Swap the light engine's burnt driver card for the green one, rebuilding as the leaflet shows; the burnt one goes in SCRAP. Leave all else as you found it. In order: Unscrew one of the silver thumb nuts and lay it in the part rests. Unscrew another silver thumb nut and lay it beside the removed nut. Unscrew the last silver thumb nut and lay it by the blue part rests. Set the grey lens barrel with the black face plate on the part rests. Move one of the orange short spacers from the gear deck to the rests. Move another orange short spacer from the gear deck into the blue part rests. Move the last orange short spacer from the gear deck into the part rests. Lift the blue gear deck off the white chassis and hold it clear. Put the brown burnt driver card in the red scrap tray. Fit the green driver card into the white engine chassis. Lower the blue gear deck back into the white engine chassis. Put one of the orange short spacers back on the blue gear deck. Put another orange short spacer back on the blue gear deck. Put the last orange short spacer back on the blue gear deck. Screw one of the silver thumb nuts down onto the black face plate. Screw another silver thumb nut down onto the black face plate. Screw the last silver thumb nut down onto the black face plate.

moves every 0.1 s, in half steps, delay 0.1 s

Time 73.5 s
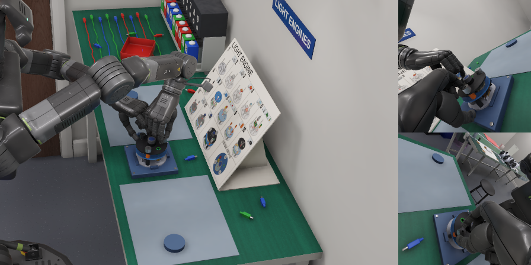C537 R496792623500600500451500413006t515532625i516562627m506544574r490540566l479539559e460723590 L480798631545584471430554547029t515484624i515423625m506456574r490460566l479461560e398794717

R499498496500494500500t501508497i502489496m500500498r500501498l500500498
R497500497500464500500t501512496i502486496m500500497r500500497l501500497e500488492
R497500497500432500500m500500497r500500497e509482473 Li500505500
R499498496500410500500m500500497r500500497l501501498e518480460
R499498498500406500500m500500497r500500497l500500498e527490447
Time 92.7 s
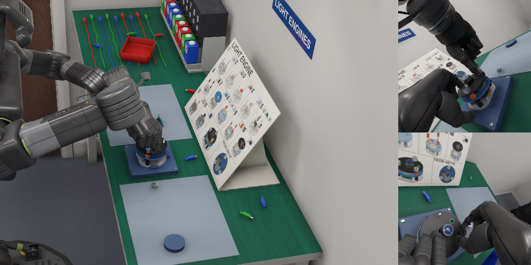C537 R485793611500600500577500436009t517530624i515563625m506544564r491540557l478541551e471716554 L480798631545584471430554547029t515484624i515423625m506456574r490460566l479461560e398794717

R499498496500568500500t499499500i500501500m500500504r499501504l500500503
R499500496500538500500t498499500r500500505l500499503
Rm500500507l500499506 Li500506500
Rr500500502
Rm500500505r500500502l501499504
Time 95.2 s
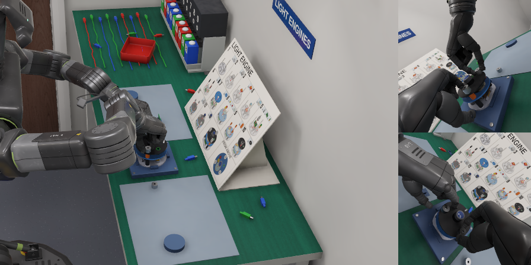C537 R485793611501600500573500568005t516533624i516561626m507545563r490542556l478541551e469721518 L480798630545584471430554547029t515484624i515424625m506456574r490460566l479461560e398794717

Li500505500
R500498500500500500500
hold
hold
Rt499507498i501493498
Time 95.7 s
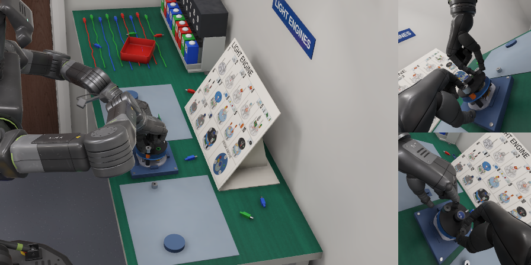C537 R485793611500600501571499570005t516533625i516560626m507545563r490542556l478542551e468721517 L480798630545584471430554547029t515484624i515423626m506456574r490460566l479461560e398794717

R499498498500508500500t500501500i500499500
R499498498498544501500t500499500i500501500e513506525
R498498499499584502500t500499500i500502500
R498500501500606500500t500498500i500502500
R498498501499612498500t500497500i500502500e515478608 Li501505499
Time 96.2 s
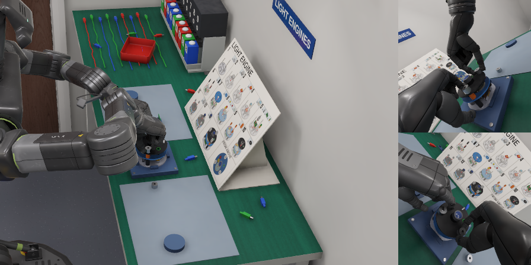C537 R485793610499600500588501548007t516531625i515563626m507545563r490542556l478542551e471722522 L480798630545584471430554547029t515484624i515424626m506456574r490460566l479461560e398794717

R498498501499612498500t500496500i499503500e509480614
R498496501500614500500m500500502r500499502l500499501e497472611
R498498501500614500500m500500504r501497503l501497503
R498496499500614500500t499500500m500499504r500499506l501498505e495498593
R498500499498612501500m500497505r500500504
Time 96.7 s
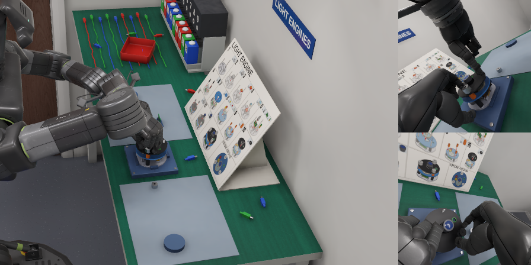C537 R486792611500600501589500455013t516527625i515566626m507545565r490541558l478540552e472717548 L480798631545584471430554547029t515484624i515423625m506456574r490460566l479461560e398794717

R499498498498604501500i500499499m499498505r500499503l500500502e495510564
R499498498500568500500m499500503r500500502l500500502
R499498498500530500500m500500502r500500502
Rm500500502r500500502 Li500505500
Rm500500502r500500502l501500502
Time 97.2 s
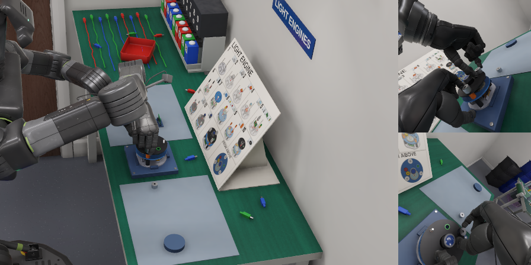C537 R485792611500600500540500408012t515527625i515566625m506543571r490540563l478539557e471719561 L480798631545584470430554547029t515484624i515423625m506456574r490460566l479461560e398794717

R498498499r500500502
Rt500506499i500496500m500501502l500500502
Rm500501502l500500501
R499498498t500506499i500496500
Rt500504500i501495500
Rt500499500i500498500
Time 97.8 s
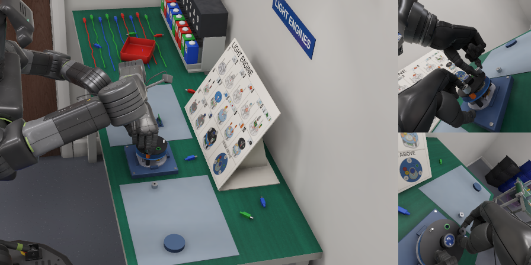C537 R485793611500600500540500408005t515533624i515563626m506543574r490540566l479539559e471719561 L480798631545584471430554547029t515484624i515423625m506456574r490460566l479461560e398794717

Rt501504499i501495498m500500499r500500499l500500499 Li501506500
R499500498502476499500t501509497i501491497m500500497r500500497l501500497
R499500498502434499500t501511497i501490497e498482469
R499498498500402500500i502489497m500500497r500500497l501501497
R499498498499388498500m500500497r500500497l501501498
R499498498500386500500m500500497l500500498e500490417
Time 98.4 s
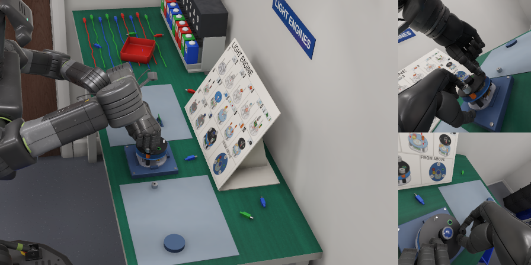C537 R485793611500600500577500436004t515534624i516561625m507543571r490540562l479540556e471716556 L480798631545584471430554547029t515484624i515423626m506456574r490460566l479461560e398794717

R499498498500388500500m500500497r500500497l500500498
R499498498500388500500e496506395
R499498498502388499500m500500497r500501497l500501498 Li500505499
R498498499502390499500e489524391
R498498499500390500500i501490497m500500497r500501498l500501498
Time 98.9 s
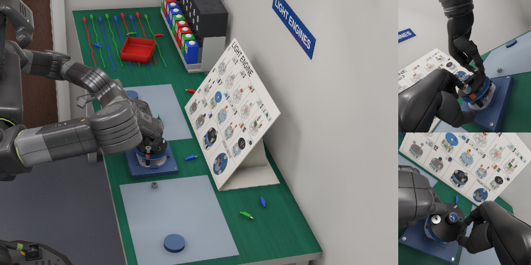C537 R485793611500600500596500528004t515533624i516561625m507544566r490540558l479540553e471717532 L480798631545584470430554547029t515484624i515423626m506456574r490460566l479461560e398794717

R498498501499410498500
R498498501501450498500e492512463
R498498501502484499500m500501498r499501499l500501499
hold
Li501504500
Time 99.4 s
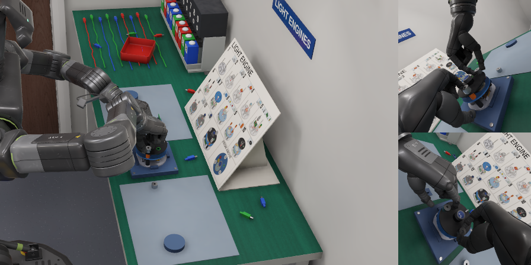C537 R485793611501600500571499571004t515533624i515561625m507544563r490541557l478542551e468721517 L480798630545584471430554547029t515484624i515424625m506456574r490460566l479461560e398794717

Rt501508498i501492498r500501500
Rt500503499i500497499
R498498501500504500500t500499500i500501500r500499500
R498498501500538500500t500499500i500501500r500499500e511504524
R498498499500580500500t500498500i500502500
R498500501500608500500t500498500i500502500e519478592 Li501504500
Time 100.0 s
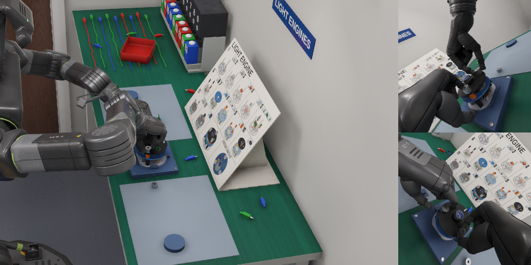C537 R485793611500600501581500558007t515532624i515563626m507545563r490541556l478542551e469721518 L480798630545584471430554547029t515484624i515424625m506456574r490460566l479461560e398794717

R500498500500612500500t500497500i500502500
R500496500500614500500m500500501r500500501l500500501e508480618
R499498498498614501500m500499505r500500503l501498503
R499498498498616501500t500499500m500498507r500499504l501497504e501498608 Li500504499
R499498498498616501500m500498506r500499507l500499503
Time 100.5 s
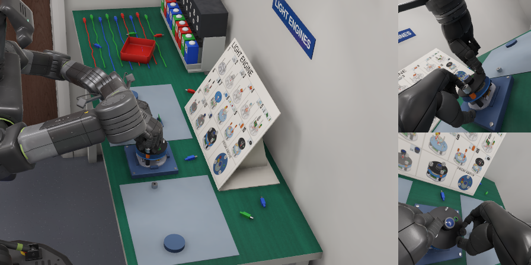C537 R485793611500600501595501467011t515529624i515565626m507544566r490541558l478541553e472717543 L480798631545584471430554547029t515484624i515423626m506456574r490460566l479461560e398794717

R498498499500616500500m499500506l500499502
R498498499500608500500r500500504l500500502e494510570
R498498499500574500500m500501504r500500502
R499496498r500500502l501500502
Li500504500
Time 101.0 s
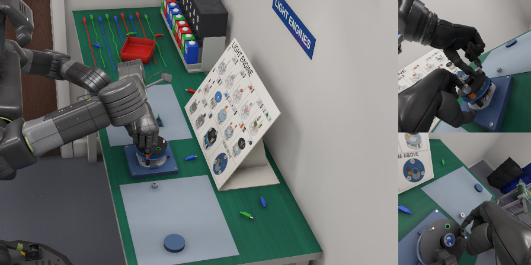C537 R485792611500600501540500408011t515528624i515566626m506543573r490540565l478539556e471719561 L480798631545584471430554547029t515484624i515423625m506456574r490460566l479461560e398794717

R499498498500500500500l500500502
R499498498l500500502
Li501505500
Rt500505500i500494500
R499498498
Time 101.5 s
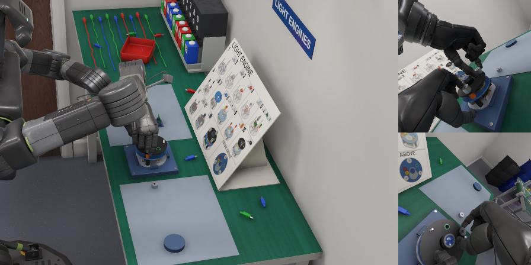C537 R485793611500600500540500408011t515528624i515565626m507543574r490540566l479539559e471719561 L480798631545584471430554547029t515484624i515423625m506456574r490460566l479461560e398794717

Ri500494500
Ri500499499
Rt500503499i501493498r500500499
R499498498500498500500t501508498i502489497m500500497r500500497l500500498
R499498498500478500500t501511497i502486496l501500497
R499498498500438500500i502487496m500500497r500500497 Li500505500
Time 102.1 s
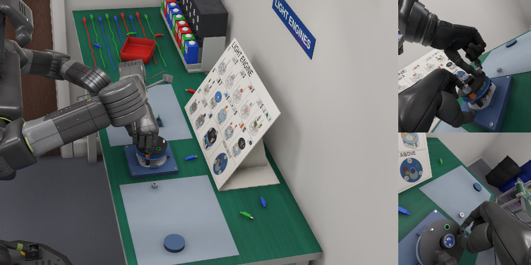C537 R485793611500600500541500409005t515532624i516561626m507543573r490540564l478539558e471719561 L480798631545584471430554547029t515484624i515423625m506456574r490460566l479461560e398794717

R499498498500404500500t501511497i502487496m500500497r500500497l501501498e498478449
R499498498500392500500m500500497r500500497l501501498
R499498498499388498500m500500497r500500497l500500498
R498500499502388499500t501512496m500500497r500500497l500500498e499496405
R498498499502386499500
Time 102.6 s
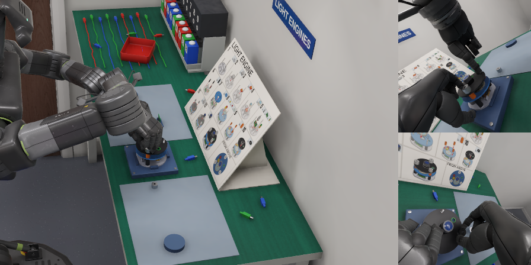C537 R486793611500600500595500469005t515532624i515560626m507544568r490540560l479540554e472716548 L480798631545584470430554547029t515484624i515423626m506456574r490460566l479461560e398794717

R498498499500388500500m500500497r500501498l500501498e492514390 Li501505500
R499500498500388500500
R499500498500390500500t501511497m500500497r500501498l500501498e485528400
R499498498502406499500
R499498498501446498500
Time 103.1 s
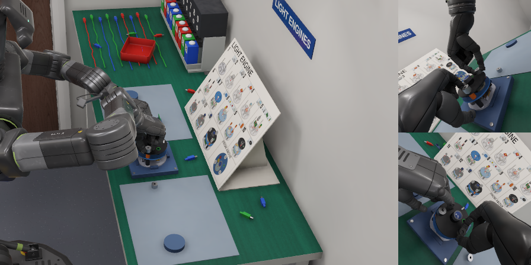C537 R486793611500600500580500560004t515533624i515560626m507544564r490541557l478541552e470720522 L480798631545584471430554547029t515484624i515424626m506456574r490460566l479461560e398794718

Rm500501499r499501499
R498498501500498500500
hold
Rt501510497i502489497r500501500 Li500504499
Rt500504499i500496499
R498498499500504500500t500499500i500501500r500499500
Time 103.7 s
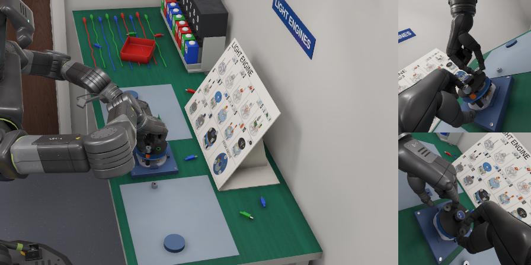C537 R486792611501600501570499571005t515532624i516560626m507545563r490542556l478541551e468722517 L480798631545584471430554547029t515484624i515424625m506456574r490460566l479461560e398794718

R498498499501536502500t500499500i500501500r500499500
R498498499501576502500t500498500i500501500
R498500501500604500500t500498500i500502500
R498498501498614501500t500496500i499503499
R500498500498614501500t500498500i499503499e511480615 Li501503500
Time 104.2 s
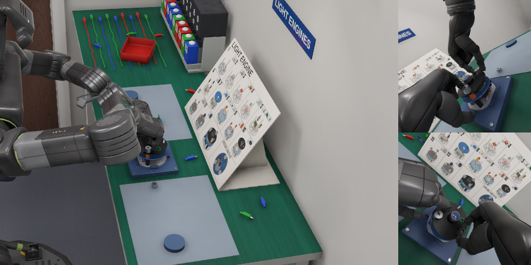C537 R485793611500600501596500527009t515530624i515563626m507545563r490541556l478541551e471720526 L480798630545584471430554547029t515484624i515423625m506456574r490460566l479461560e398794717

R500496500500616500500i500503500m500500502r500499502l500499502
R498498501499614498500m500499507r500501504l500498505
R498500499498614501500m499499505r500499505l500499504e501508593
R498498499498614501500i500499500m499498505
R499498498498612501500m500499504r500500502l501500502e491502571 Li501504500
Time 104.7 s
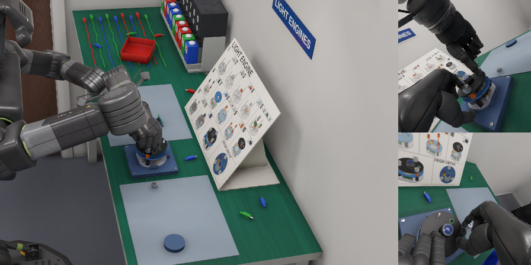C537 R486793611500600501575500434012t515528624i515567626m506544568r490540561l478540555e472718551 L480798631545584471430554547029t515484624i515423625m506456574r490460566l479461560e398794717

R498498499500578500500m500499504r500500502e489494549
R499496498500536500500r500500502
Rm500501502r500500502l500500502
Rr500500502
R499500498r500500502l500500502 Li500505499
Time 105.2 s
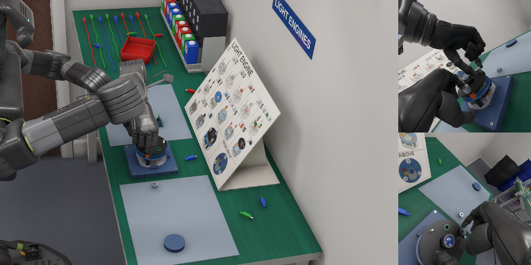C537 R485792611500600500539500408011t515528624i515566626m507543573r490540564l478539558e471718561 L480798631545584471430554547029t515484624i516423625m506456574r490460566l479461560e398794717

Rm500501501r500500502
hold
R499500498 Li500505500
hold
hold
hold
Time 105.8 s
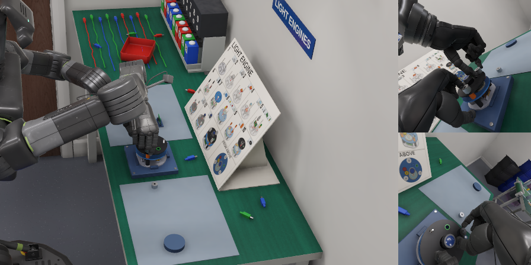C537 R485793611500600500539500408012t515528624i515566626m507544574r490540566l478539559e471718562 L480798631545584471430554547029t515484624i515423625m506456574r490460566l479461560e398794717

Rt500504500i500494500
R499496496t500505500i500493500
Ri501493500
Rt500502500i501498499
Rt500504499i501493498r500500499
R498498499502492499500t500509497i501490496m500500497r500500497l501500498
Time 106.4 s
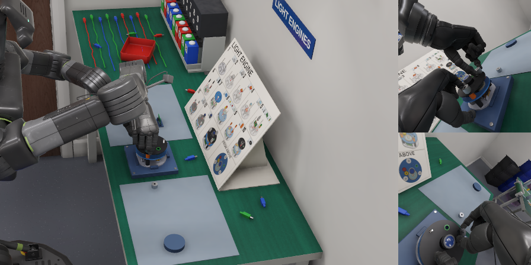C537 R486792611500600500539500408007t515531625i516561626m507544574r490540566l478539559e471718561 L480798631545584471430554547029t515484624i515423625m506456574r490460566l479461560e398794717

R499498498502456499500t501512496i502487496
R499498498500416500500m500500497r500500497l501500497e497478459
R499498498500390500500m500500497r500500497
R499498498499386498500m500500497r500500497l500500498
R499498498500386500500m500500497r500500497l500500498e500492409
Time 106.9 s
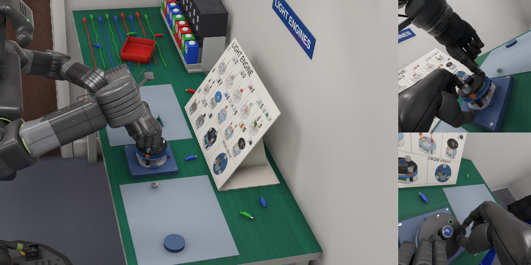C537 R486793611500600500583500444005t516532624i516560626m507544570r490540562l479540556e471715554 L480798631545584471430554547029t515484624i515423625m506456574r490460566l479461560e398794717

R498498499500386500500
R498498499500386500500m500500497r500501497l500501498e496512389
R498498499502388499500e492522388 Li501505500
R498498499502388499500m500500497r500501498l500501498
R499498498502394499500e485528407
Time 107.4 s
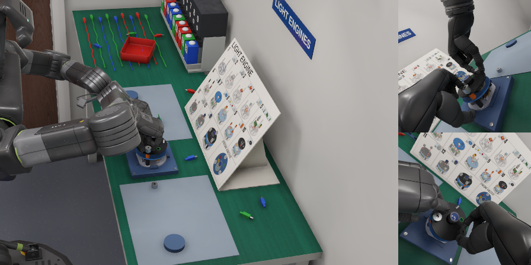C537 R486793611500600500593500537005t516532624i516560626m507544566r490541558l479541553e470716529 L480798631545584471430554547029t515484624i515424625m506456574r490460566l479461560e398794717

R499498498502428499500t500510497m500500497r499501498l500501498
R499496498502468499500
R498498501500494500500
Rm500501500r500502499
hold
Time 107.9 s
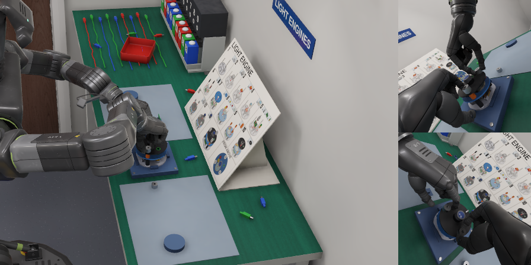C537 R486793611501600501569499572005t516532624i516560626m507544563r490542556l478542551e468720517 L480798631545584471430554547029t515484624i515423626m506456574r490460566l479461560e398794717

R499498498t500506499i501493498r500501500
Rt500501500i500499500m500499500r500499500 Li500504499
R498498499500520500500t500499500i500501500e508512506
R498498499499562502500t500499500i500502500r500499500
R498498501499596502500t500498500i500502500
R500496500500610500500t500497500i500502500
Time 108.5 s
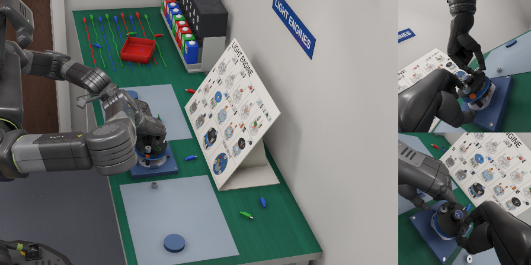C537 R485793610499600500586500551008t516531624i516563626m507544563r490542556l478542551e469721520 L480798630545584471430554547029t515484624i515423625m506456574r490460566l479461560e398794717

R498498501499616498500i500503500r500500501l500500501
R498498501499616498500t499499500i499503499m500499505r500499504l500499501e509484614
R498498501498616501500m500498507r500499503l501498505e497480617
R499498498498614501500t499500500m500499507r500499506l501499503
R499498498498616501500m499500503l501498504e497508588
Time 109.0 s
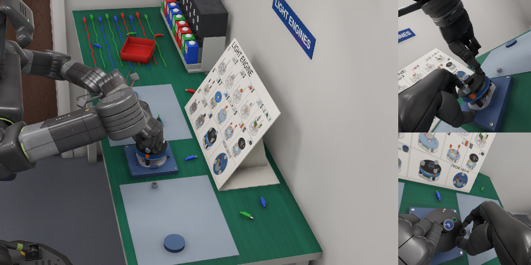C537 R486792611500600501590501457011t516528624i515566625m507542568r490541559l478540554e472717545 L480798630545584471430554547029t515484624i515423625m506456574r490460566l479461560e398794717

R498500499500616500500i500499500m499500502l501498503 Li501505500
R498498499500594500500t500499500m500500502r500500502e493504556
R498498499500552500500r500500502l500500502
R499496498m500500502r500500502
R499500496500502500500m500501502r500500502
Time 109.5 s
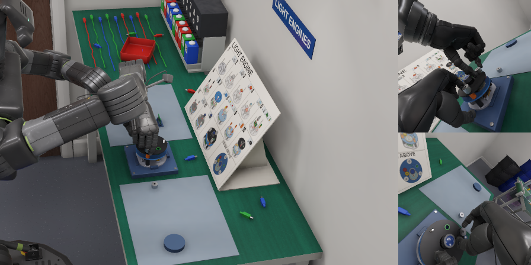C537 R485792611500600500539500408011t515528624i515566625m507542572r490540564l479538558e471718561 L480798631545584471430554547029t515484624i515423625m506456574r490460566l479461560e398794717

Rl500501501 Li500505500
hold
Rt500502500i500498500m500501501
Rt500505500i500496500
Ri500495500
Rt500504500i501495500
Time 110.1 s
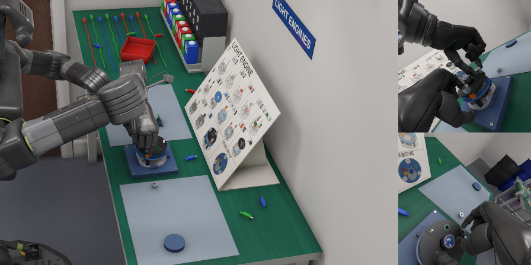C537 R485792611500600500538500408010t515529624i515564625m507543574r490540566l479539559e471718561 L480798631545584470430554547029t515484624i515423626m506456574r490460566l479461560e398794717

Rt500502500i501495500
Rt500502499i500498499
R499498498500494500500t500506498i500494498m500500498r500500499l500500499
R499498498500460500500t501511496i502490496m500500497r500500497l501500497
R499498498500418500500t501511497i502489497m500500497
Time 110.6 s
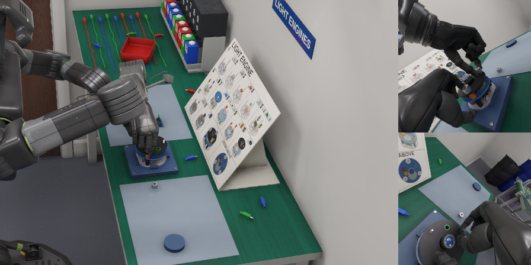C537 R486793611500600500540500408006t515532624i515561625m507544574r490540566l479539559e471718561 L480798631545584470430554547029t515484624i515423626m506456574r490460566l479461560e398794717

R499498498500392500500m500500497r500500497l501501497e498478440
R499498498500386500500m500500497r500500497l500500498
R499498498502386499500m500500497l500500498
R499498498502386499500m500500497r500500497l500500498e498500397 Li501505499
R498498499500386500500
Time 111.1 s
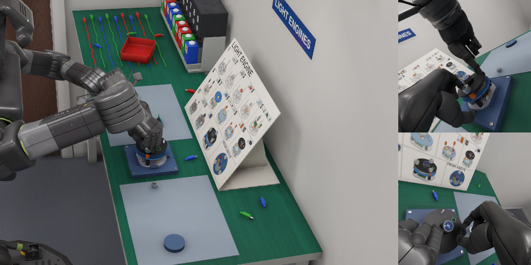C537 R486793611500600500595500469005t515532624i516560625m507544569r490540561l479540555e471715546 L480798631545584470430554547029t515484624i515423626m506456574r490460566l479461560e398794717

R498498499499386498500t501511497m500500497r500501497l500501498e490518391
R498500499500386500500
R499498498500392500500m500500497l500501498e482520405
R499498498502426499500r499501498
R499498498502466499500e491500475
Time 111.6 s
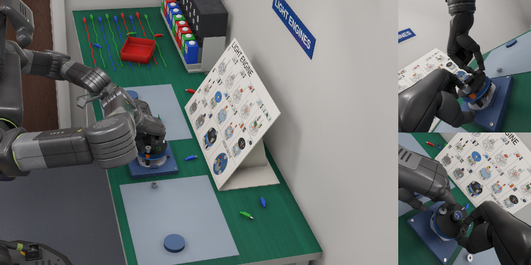C537 R485793611500600500579500561004t516533624i516560626m507544565r490541558l479541552e469719520 L480798630545584471430554547029t515484624i515423625m506456574r490460566l479461560e398794717

Rm500501499r500501499l500501499
hold
Rt500510497r500502499
Rt500506498i501494498r500501500
Rt500501500i500499500r500499500
R498498499500516500500t500499500i500501500e506508507 Li500504500
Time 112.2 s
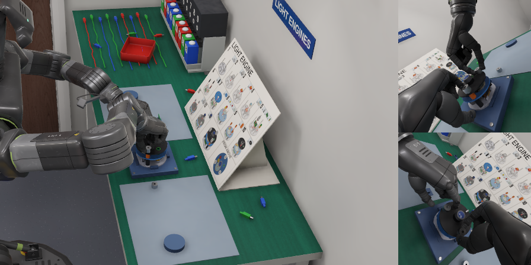C537 R486792611500600500569499572005t516533624i516561626m507545563r490543556l478542551e467719517 L480798631545584471430554547029t515484624i515423625m506456574r490460566l479461560e398794717

R498498499500558500500t500498500i500501500e516506535
R498498501500594500500t500498500i500502500
R499496502500612500500t500497500i500502500
R501498502500616500500i500502500e513478615
R500498500500618500500i500502500m500499503r500499502l500498502
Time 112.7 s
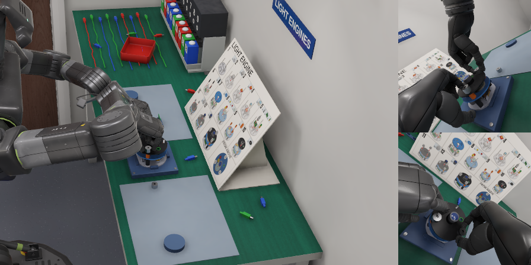C537 R485792611500600501598500517010t516529624i516564626m507545563r490541556l478542551e471719528 L480798630545584471430554547029t515484624i515423625m506456574r490460566l479461560e398794717

R499496498500616500500t499499500m500499506r500499504l500499503e501490610
R498498499498616501500i499501499r500499507l501498506e498498604 Li501505500
R498498499498616501500m499501504e493498593
R498498499498614501500m499501504l500499502
R499496498500600500500m499500502r500500502l500500502
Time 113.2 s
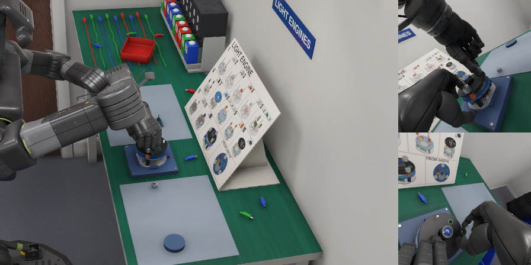C537 R485792611500600501568500427012t515528624i515566625m506544569r490540563l479539557e471717554 L480798631545584471430554547029t515484624i515423626m506456574r490460566l479461560e398794717

R499498498500558500500m500500502r500500502 Li500505500
R499498498500520500500m500500502
Rr500500502l500500502
Rm500500502
Rt500501500m500499502
Rt500504500i500496500
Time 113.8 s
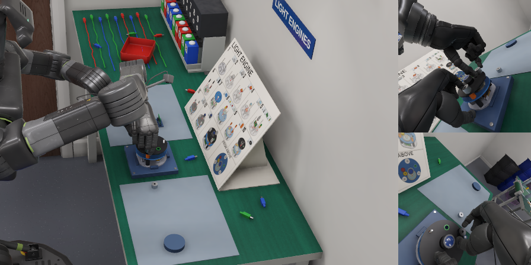C537 R485792611500600500538500407012t515528624i515566625m506544573r490540566l478539559e471719561 L480798631545584471430554547029t515484624i515423626m506456574r490460566l479461560e398794717

Rm500500501
Rt499504500
Rt500504500i501496500 Li500504499
Rt500499500
R499500498500496500500t500501500i500499500
R499500498500464500500t500506498i500496498m500500499r500501499l501500499e496486487
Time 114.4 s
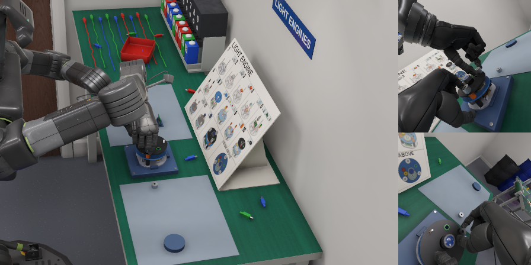C537 R485792611500600500538500408006t515532625i516562626m506544574r490540566l478539559e471719561 L480798631545584470430554547029t515484624i515423625m506456574r490460566l479461560e398794717

R499500498502422499500t501511497i501492497m500500497r500500497l501500497
R499498496502394499500t501511497i502490497
R499498496500384500500m500500497r500500497e500482423 Li501505500
R499496498499386498500t500510497m500500497r500500497l500500498
R499496498499386498500m500500497l500500498
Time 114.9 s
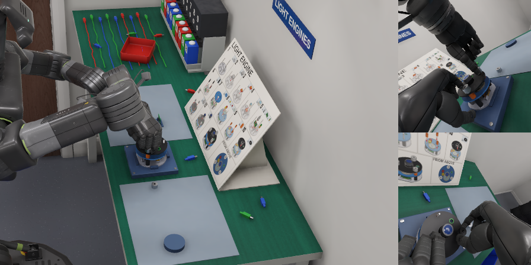C537 R485793611500600500586501449004t516533624i516561625m506544572r491540563l479539557e471715550 L480798631545584471430554547029t515484624i515423625m506456574r490460566l479461560e398794717

R499498498500384500500i501491497m500500497r500500497l501501498e496510389
R499498498500386500500m500500497r500500497l501501498
R499498498502386499500e486526390
R499498498502390499500m500500497r499501497l500500498e482524405
R499496498502420499500
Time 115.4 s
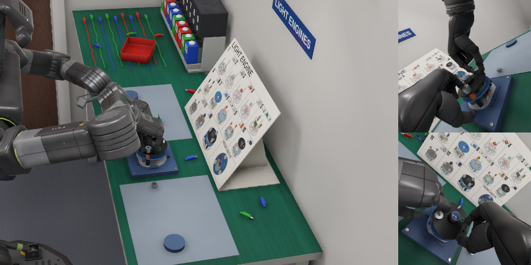C537 R485793611500600500590500544004t516533624i516561625m507544567r491540559l479540554e470718525 L480798631545584471430554547029t515484624i515423625m506456574r490460566l479461560e398794717

R500496500502460499500m500500497l499501498e491502474
R500498500
hold
Rt499510497m500501499r500502499
Rt500507498i501494498r500501499
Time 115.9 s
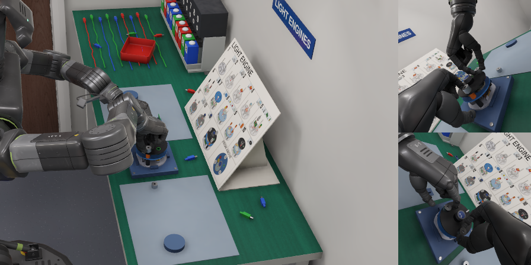C537 R485793611500600501568499573005t516533624i516561625m507545563r490542556l478541551e468719517 L480798631545584471430554547029t515484624i515423625m506456574r490460566l479461560e398794717

Rt500502500i500499500m500500501r500499500
R500498500500514500500t500499500i500501500m500499501r500499501e506508507
R498498499498554501500t500499500i500501500e515506533
R498498499498592501500t500498500i500502500
R498498501500612500500
R499498502499616498500t500499500i500501500e514476612
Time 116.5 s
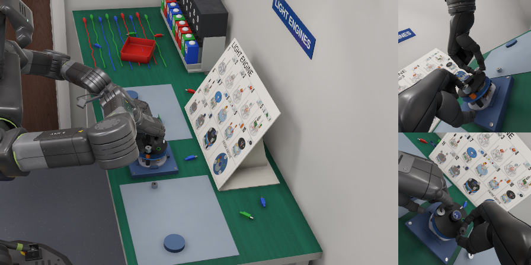C537 R485792610499600500592500538008t516531624i516564625m507544564r490541557l478541551e470720523 L480798630545584471430554547029t515484624i515423625m506456574r490460566l479461560e398794717

R498498501500618500500t500498500m500499503r500500502l501499503 Li500504499
R498498501500616500500r500500503e498478613
R499498498498618501500t499498500m500498504r500500504l500499503
R499496498498616499500i499501500m500500506r500500502e495500593
R498498499498618501500r500500502l500500502
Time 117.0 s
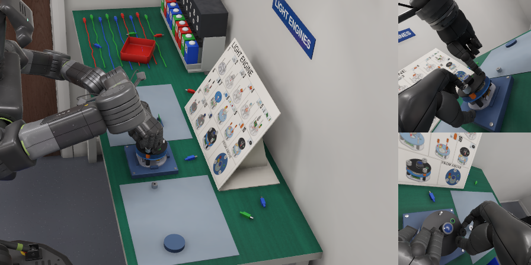C537 R486792611500600501582501443010t516529624i516565625m507542568r490541561l478540554e471716549 L480798630545584471430554547029t515484624i515423625m506456574r490460566l479461560e398794717

R498498499500602500500r500500502
R498500499500562500500m499500502 Li501505500
R497500497500524500500m499500502r500500502l500500502
R499498496r500500502
Rm500501501r500500502
